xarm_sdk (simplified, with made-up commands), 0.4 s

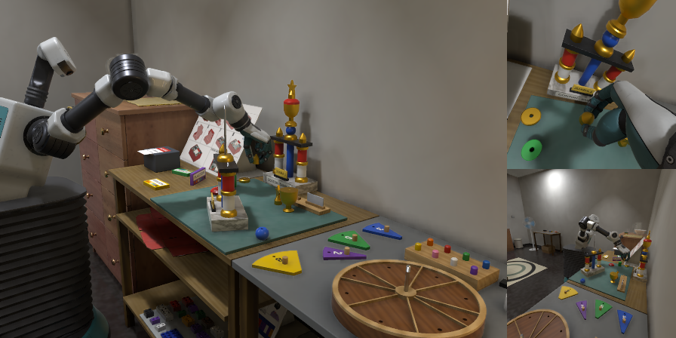R 641 -509 840, 8 14 -99, 87 -49 0, 16, tips 15 30 124, 23 63 126, 6 61 125, -10 41 57, -22 41 51. Base. Camera -404 -1550 1210, 68 69 -27, 71 -70 0
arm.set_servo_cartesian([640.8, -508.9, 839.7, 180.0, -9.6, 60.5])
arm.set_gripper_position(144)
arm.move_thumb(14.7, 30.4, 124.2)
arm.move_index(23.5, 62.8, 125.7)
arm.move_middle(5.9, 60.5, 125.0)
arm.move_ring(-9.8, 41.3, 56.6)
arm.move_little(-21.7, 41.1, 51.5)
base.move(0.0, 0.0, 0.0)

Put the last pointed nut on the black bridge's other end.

arm.set_servo_cartesian([599.6, -548.4, 920.1, 180.3, -9.2, 73.6])
arm.set_gripper_position(4)
arm.move_thumb(16.8, 46.9, 119.2)
arm.move_index(22.5, 52.3, 122.7)
arm.move_middle(5.9, 54.5, 123.1)
arm.move_ring(-9.9, 42.5, 56.0)
arm.move_little(-21.3, 41.1, 51.3)
base.move(0.1, 0.1, 0.0)
